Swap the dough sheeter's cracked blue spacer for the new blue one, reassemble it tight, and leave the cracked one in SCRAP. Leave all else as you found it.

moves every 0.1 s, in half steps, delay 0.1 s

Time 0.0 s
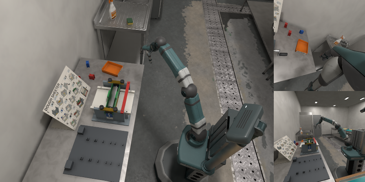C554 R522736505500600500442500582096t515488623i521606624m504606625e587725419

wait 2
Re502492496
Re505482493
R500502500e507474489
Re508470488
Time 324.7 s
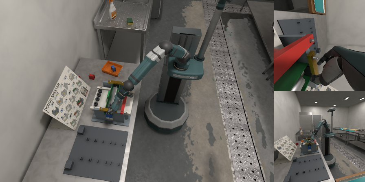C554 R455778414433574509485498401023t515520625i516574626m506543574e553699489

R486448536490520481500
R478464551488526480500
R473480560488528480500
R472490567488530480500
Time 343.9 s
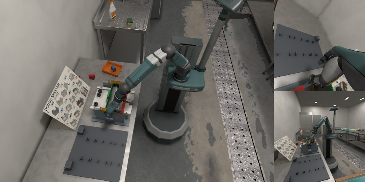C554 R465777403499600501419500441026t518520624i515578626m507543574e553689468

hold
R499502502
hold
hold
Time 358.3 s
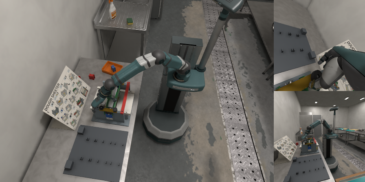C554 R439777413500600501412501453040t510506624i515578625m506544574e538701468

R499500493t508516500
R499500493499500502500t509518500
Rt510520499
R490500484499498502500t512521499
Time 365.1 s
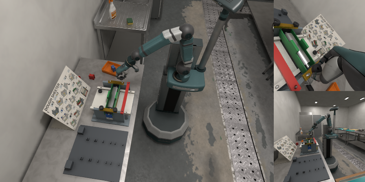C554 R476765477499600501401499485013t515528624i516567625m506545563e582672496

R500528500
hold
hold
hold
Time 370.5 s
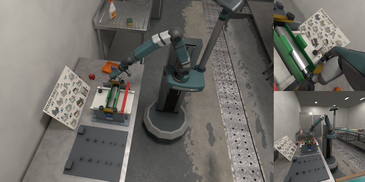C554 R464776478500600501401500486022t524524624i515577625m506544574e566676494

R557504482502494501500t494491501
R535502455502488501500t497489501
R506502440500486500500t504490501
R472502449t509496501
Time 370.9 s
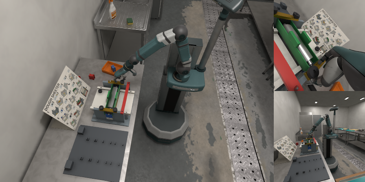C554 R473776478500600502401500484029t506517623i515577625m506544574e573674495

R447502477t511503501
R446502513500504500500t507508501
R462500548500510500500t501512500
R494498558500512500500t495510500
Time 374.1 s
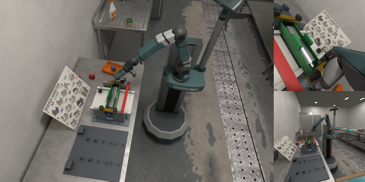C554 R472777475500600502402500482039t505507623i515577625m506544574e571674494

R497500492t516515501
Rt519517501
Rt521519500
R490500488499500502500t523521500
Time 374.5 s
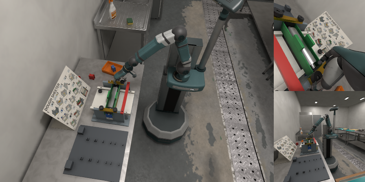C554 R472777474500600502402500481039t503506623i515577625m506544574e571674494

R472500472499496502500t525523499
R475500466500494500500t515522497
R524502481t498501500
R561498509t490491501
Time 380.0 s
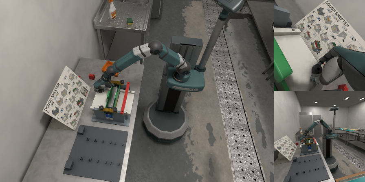C554 R432795467500600501402500482018t515524624i515568625m506544574e535698488

Rt500504500i500495500
Rt500503499i501495499
Rt501509498i502490497m500500497
Rt501515496i502485495
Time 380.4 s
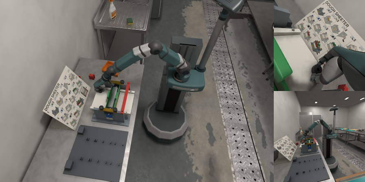C554 R432795467500600501402500482015t515525624i515566626m507544574e535698488

Ri502486496m500500497
R500492500t501517496i502486496m500500497
R500480500m500500497
R502462501500502500500t501516496m500500497
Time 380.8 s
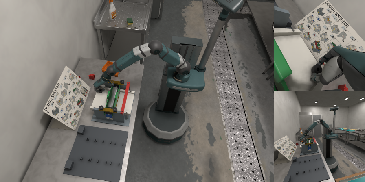C554 R432794467500600501402500482014t515526624i515565625m507544570e535698488

R506448505
R519432515500502500500m500500497
R536422526500504500500
R549422535500506500500
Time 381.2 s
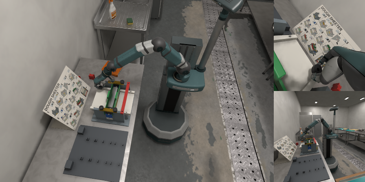C554 R434782469500600501401500483014t515526624i515565625m507544567e540693489

R559430542500506500500m500500497
R559440542501506498500
R555448538501506498500
R542466528
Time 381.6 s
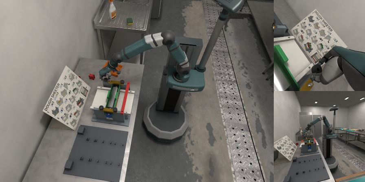C554 R446768477499600501401500487014t515526624i515565625m507544564e554682493

R527490521501504498500
R514514512
R506530505
R501526503500500500500
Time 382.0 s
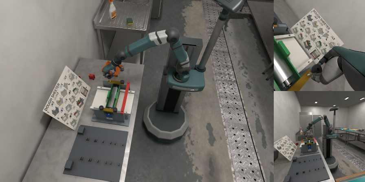C554 R451767481500600501401500489014t515526624i515565625m507544563e560678495

R499512502
R500502500
hold
hold
R500506500
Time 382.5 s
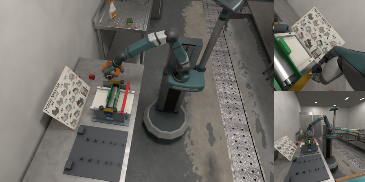C554 R452770481500600501401500489014t515526624i515565625m507544563e559679495

R499514502
R499518502
R499518502
R500518500
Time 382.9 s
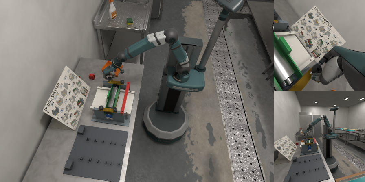C554 R451772481500600501401500489014t515526624i515565625m507544563e558680495

R500518500
R498516499
hold
hold
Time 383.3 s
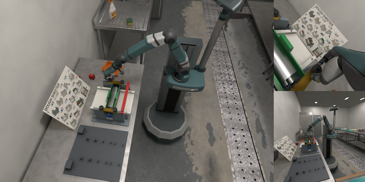C554 R452775481500600501401500489014t516526624i516565625m507544563e557680494

Rt502515496i502488496m500501499
Rt501507499i501494499
Rt500499500i500501500m500499500
R500502500t500497500i500503500m500499501
Rt500496500i500505500
Rt500496500
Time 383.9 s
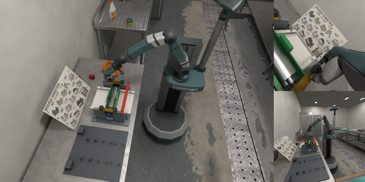C554 R451775481500600501401500489018t516523624i516567625m507544563e557680494

Rt500498500i500504500
Rm500500505
Rt500499500i500503500m500500506
Rt499495500i499506500m500500506
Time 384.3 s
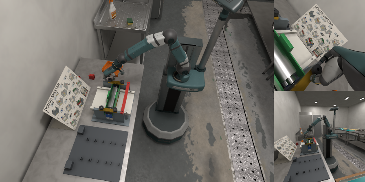C554 R451775481500600501401500489022t516521624i516571625m507543566e557680494

R497502501m499500506
R484502483500496500500t500496500m499500505
R467502460500492500500i500502500
R451502465m500500502
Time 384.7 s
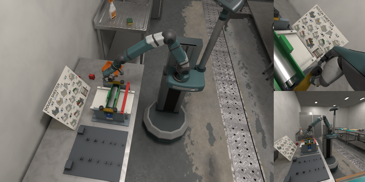C554 R449776479500600501401500488030t515515624i515577625m506543573e556681494

R440500489t500503500
R451500524500504500500
R473502551500508500500t496506499
R507502556499510502500t492504499
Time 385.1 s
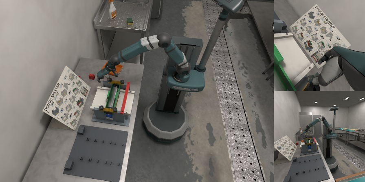C554 R439776478501600502401501488028t522518625i515578625m506543574e548686493

R541502542t491498500
R557502507t493494500
R553502476500494500500t497492501
R524502454500490500500t501493501
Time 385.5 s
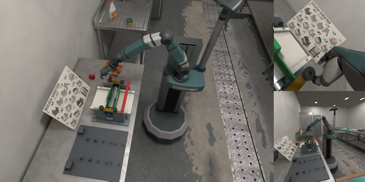C554 R446776484500600501400500492026t510520623i515578625m506543574e552683495

R494502443500488500500t504495501
R465502459t507499501
R447502486500500500500t509506500
R450502522500506500500t506511500
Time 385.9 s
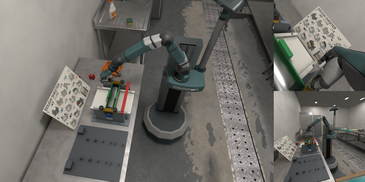C554 R444776475500600502401500486042t515504624i515578625m506543574e552684493

R470502552499510502500t499515500
R506500557499510502500t493512500
R540504544500506500500t488503500
R555506506502498501500t490495500
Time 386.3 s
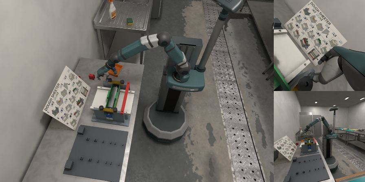C554 R440776484500600501400500492020t520526624i515578625m506543574e548686495

R553504471502492501500t494491500
R528502451500490500500t498490501
R497502440500490500500t505490501
R466502457t510497501
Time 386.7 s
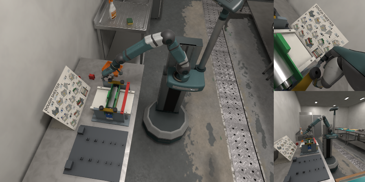C554 R448776480500600502401500488033t505513623i515578625m506543574e554682494

R445502485t511505501
R450502523500506500500t507511501
R470502554500510500500t500514500
R506500557500510500500t494511500
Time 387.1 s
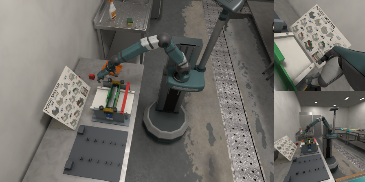C554 R439777478500600501401500488033t526513624i515578625m506543574e548686493

R540504544500506500500
R555504506502500501500t491495500
R555504472502494501500t495491501
R528502451500490500500t498490501
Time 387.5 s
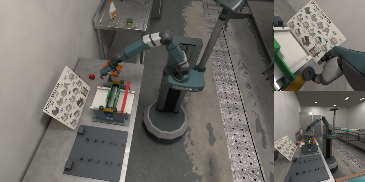C554 R446777485500600501400500491021t511525623i515578625m506543574e551683495

R497500440500490500500t505491501
R465502455t509497501
R445502485t510504501
R451502524500506500500t506510500
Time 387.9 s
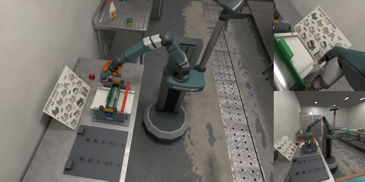C554 R446777475500600502401500486040t512506624i515578625m506543574e551684492

R471500555499510502500t500512500
R506500557499510502500t494510499
R540504544500506500500
R557506507500498500500t491495500
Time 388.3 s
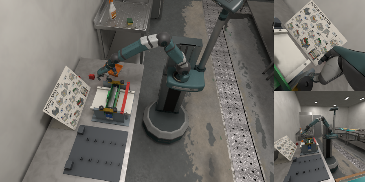C554 R440777484500600501400500492020t520526623i515578625m506543574e548686495

R555504472502494501500t495490501
R528502458500492500500t498489501
R499502459500492500500t505490502
R472502458500494500500t508496501
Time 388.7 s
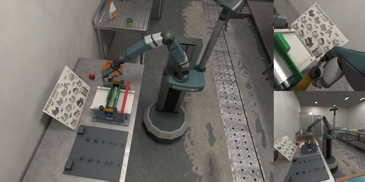C554 R448777480500600501401500488033t507513623i515578625m506543574e554682494

R457502457500494500500t510503501
R489502465500494500500t509511501
R542500479500496500500t504514500
R562496523499502502500t501507500
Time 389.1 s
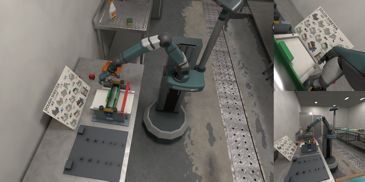C554 R445778473500600502401501484034t517512625i515578625m506543574e550685492

R540496570499512502500t498503500
R496502568500514500500
R463504532t498500500
R464504490501498498500
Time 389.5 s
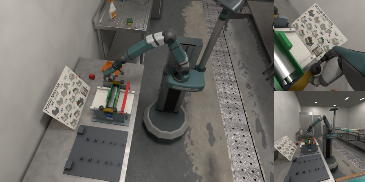C554 R450777483499600501400499490030t516516625i515578625m506543574e556681495

R480502465501492498500
R478502452500492500500
R464502452499492502500t504510500
R489502460499494502500t504515500
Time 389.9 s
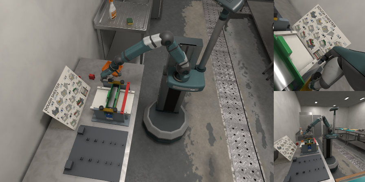C554 R446777476501600502401501486042t513504624i515578625m506543574e552684493

R538500479499494502500t502518499
R559498522499502502500t500507499
R541496569499512502500t500499500
R497502566500514500500
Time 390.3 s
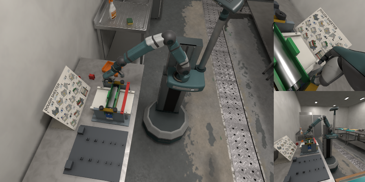C554 R451777475499600502401500485026t516520624i515578625m506543574e555681492

R464502531501506498500
R464502490501498498500t499498500
R480502465500494500500t499499500
R491502466500494500500t501505500
